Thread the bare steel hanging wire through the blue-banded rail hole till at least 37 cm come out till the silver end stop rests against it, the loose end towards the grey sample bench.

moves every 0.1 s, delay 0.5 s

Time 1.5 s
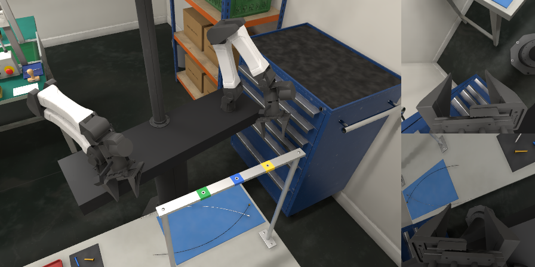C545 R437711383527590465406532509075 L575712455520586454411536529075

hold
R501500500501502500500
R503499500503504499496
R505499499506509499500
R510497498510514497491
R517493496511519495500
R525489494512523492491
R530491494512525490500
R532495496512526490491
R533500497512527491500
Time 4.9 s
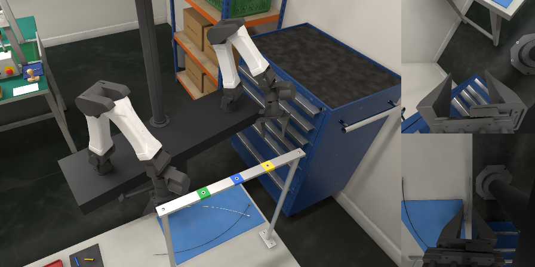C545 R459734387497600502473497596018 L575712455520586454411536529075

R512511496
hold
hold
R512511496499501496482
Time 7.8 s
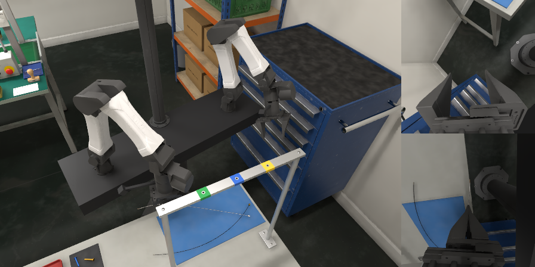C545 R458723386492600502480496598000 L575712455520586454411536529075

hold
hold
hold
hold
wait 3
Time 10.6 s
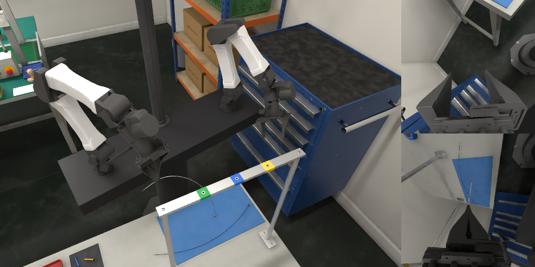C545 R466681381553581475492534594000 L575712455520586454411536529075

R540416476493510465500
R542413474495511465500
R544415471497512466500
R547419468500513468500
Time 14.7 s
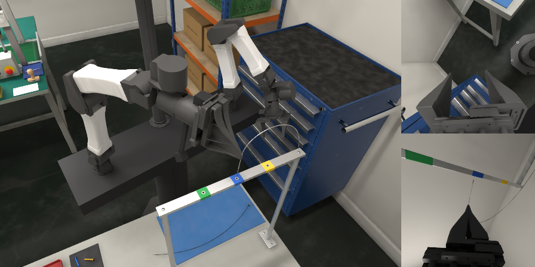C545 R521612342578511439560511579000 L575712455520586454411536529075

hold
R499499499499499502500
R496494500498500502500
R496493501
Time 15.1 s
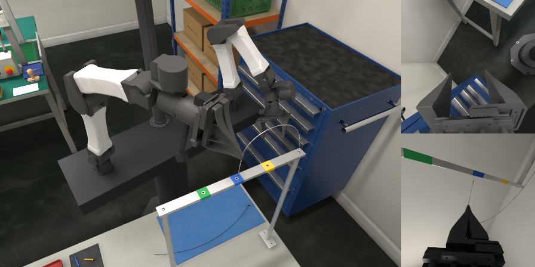C545 R522612342578511439560511579000 L575712455520586454411536529075

R496493501
hold
hold
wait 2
R499505499500500502500
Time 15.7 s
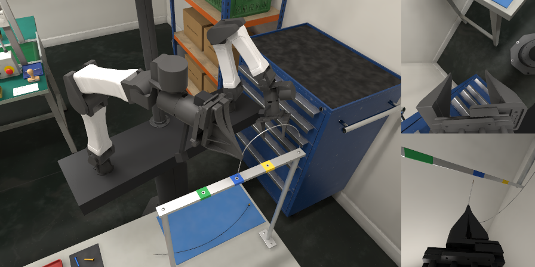C545 R521611342578511439560512579000 L575712455520586454411536529075

R500513499502500503500
R501517499
R501522498503500504500
R501525498503500505500
R501521499503500504500
R501514499
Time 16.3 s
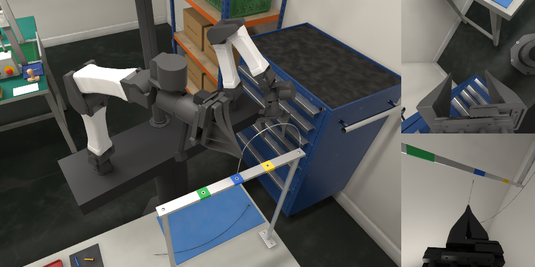C545 R521611343578511439560512579000 L575712455520586454411536529075

hold
hold
R500509499
hold
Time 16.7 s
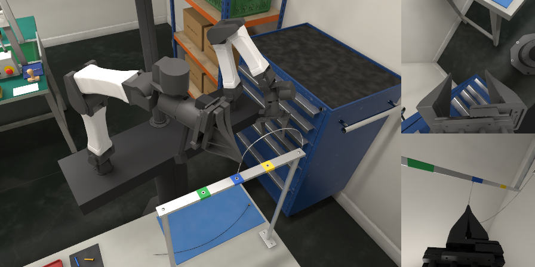C545 R521616342578515439560513579000 L575712455520586454411536529075

hold
hold
hold
hold
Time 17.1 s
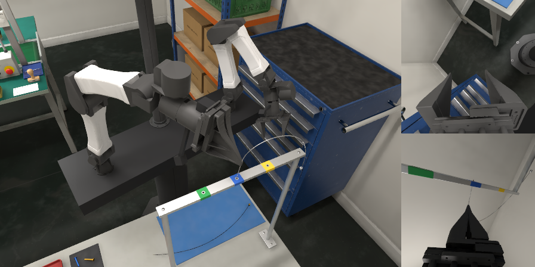C545 R522617342578515439559513579000 L575712455520586454411536529075

hold
hold
hold
hold
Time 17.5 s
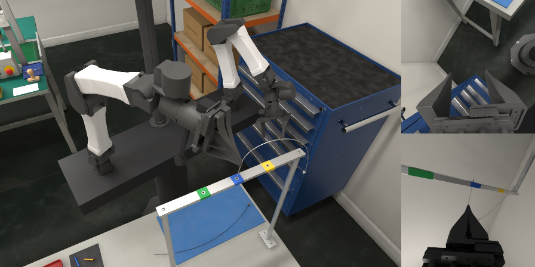C545 R521617342578516439559513579000 L575712455520586454411536529075

hold
hold
hold
hold
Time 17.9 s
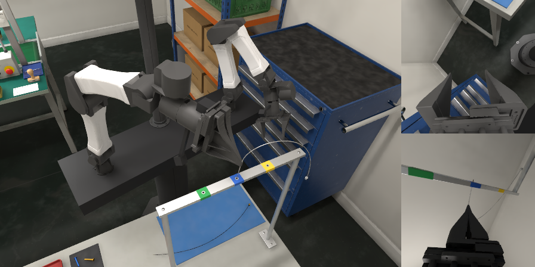C545 R521617342578516439559513579000 L575712455520586454411536529075

hold
hold
hold
hold
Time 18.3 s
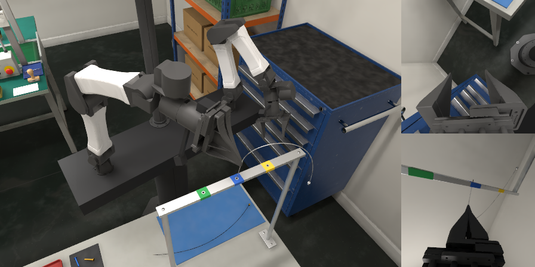C545 R521617342578516439559513579000 L575712455520586454411536529075

hold
hold
hold
hold
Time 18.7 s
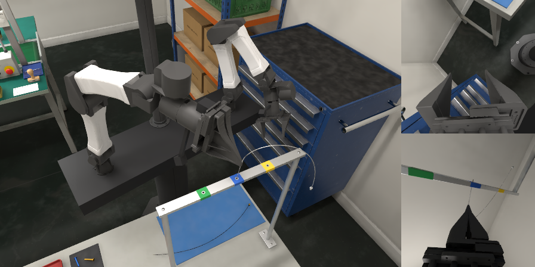C545 R521617342578516439559513579000 L575712455520586454411536529075

hold
hold
hold
hold
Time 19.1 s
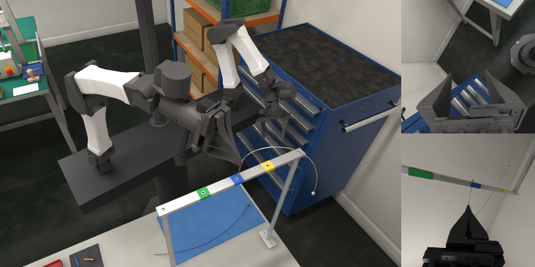C545 R521617342578516439559513579000 L575712455520586454411536529075

hold
hold
hold
hold
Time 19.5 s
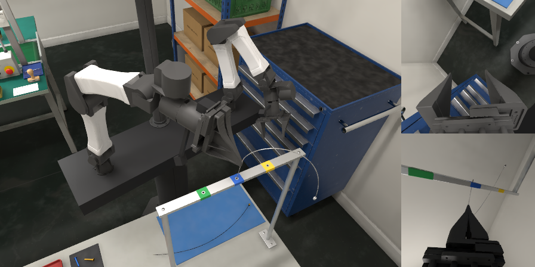C545 R521617342578516439559513579000 L575712455520586454411536529075

hold
hold
hold
hold
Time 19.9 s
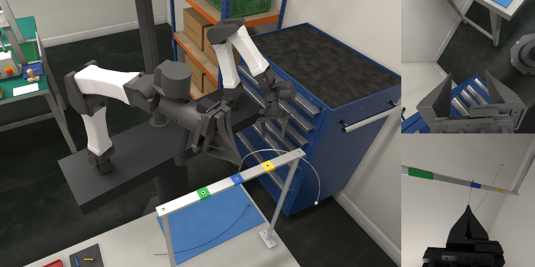C545 R521617342578516439559513579000 L575712455520586454411536529075

hold
hold
hold
hold
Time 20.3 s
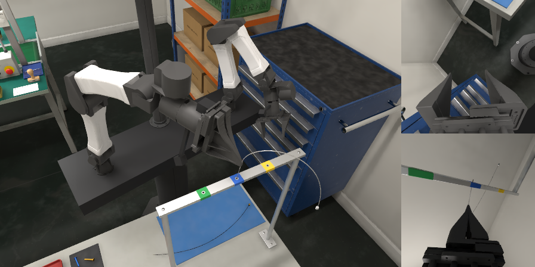C545 R521617342578516439559513579000 L575712455520586454411536529075

hold
hold
hold
hold
